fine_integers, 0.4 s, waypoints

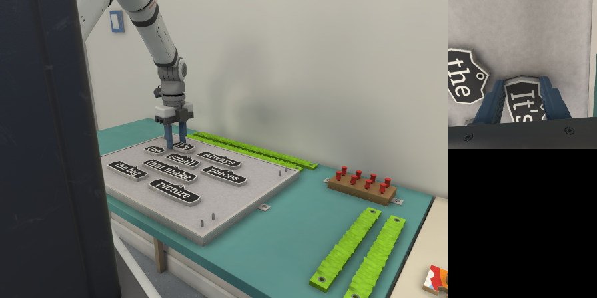R 468 -459 837, 0 0 -100, 17 -99 0, 40. Base. Camera -386 -16 1183, 75 -55 -36, -59 -80 0
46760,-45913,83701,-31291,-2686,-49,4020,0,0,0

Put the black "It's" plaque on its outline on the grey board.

46754,-46009,83236,-31296,-2821,0,5523,100,0,3
